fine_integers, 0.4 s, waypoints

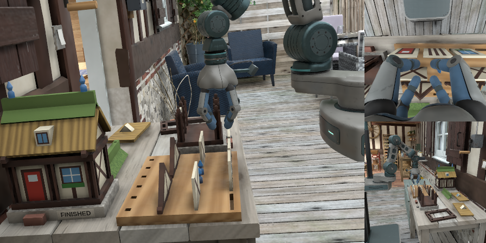R 440 -28 153, 0 0 -100, 74 67 0, 38, tips 0 -29 157, 28 0 158, 0 28 157, -29 0 157. Base. Camera 459 1105 460, 7 -96 -25, -99 -5 -10
44022,-2821,15298,12679,28685,2,3808,0,-2873,15741,2830,0,15766,0,2835,15739,-2868,0,15730,0,0,0

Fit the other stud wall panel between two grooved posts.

42237,686,12788,12676,28664,140,3766,0,-2879,15738,2842,0,15761,0,2846,15735,-2880,0,15725,-2,0,-1
